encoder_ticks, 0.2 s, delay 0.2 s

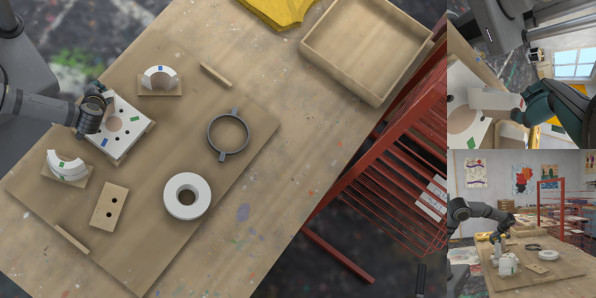R joints 32 38 71 101 9 75 -152, 337 253 137, 7 53 -84, -100 8 -3, 16, tips 12 26 104, 17 55 105, 3 54 105. Torso joints 509. Base. Camera 1016 -78 1847, -20 28 -94, 58 80 12
2413,2486,2859,3200,2156,2904,314,16,12,26,104,17,55,105,3,54,105,509,0,0,2048

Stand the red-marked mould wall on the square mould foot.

2410,2502,2842,3202,2164,2895,329,1,14,49,94,17,37,99,4,46,101,509,0,0,2048
